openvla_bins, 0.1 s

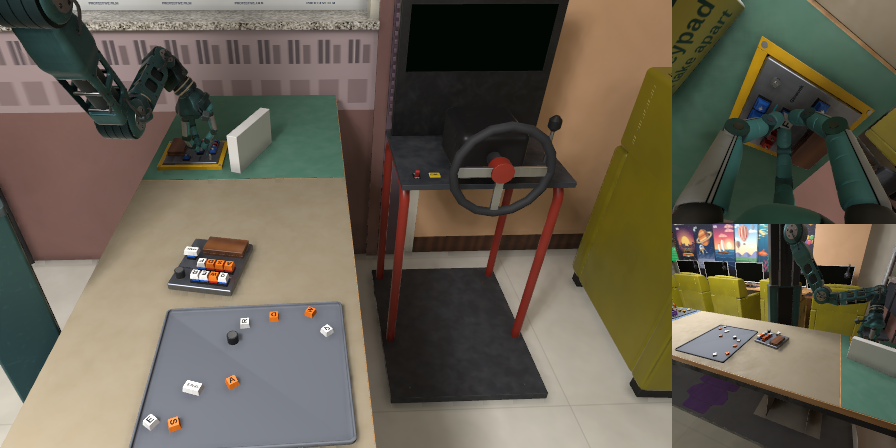R -384 -225 1420, -1 81 59, -100 2 -4, 11, tips 0 -9 153, 13 7 153, -14 8 153. Base. Camera 1495, 1 -81 -58

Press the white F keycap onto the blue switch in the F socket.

128 128 128 128 128 128 19 128 127 129 130 128 128 126 129 128 128 128 128
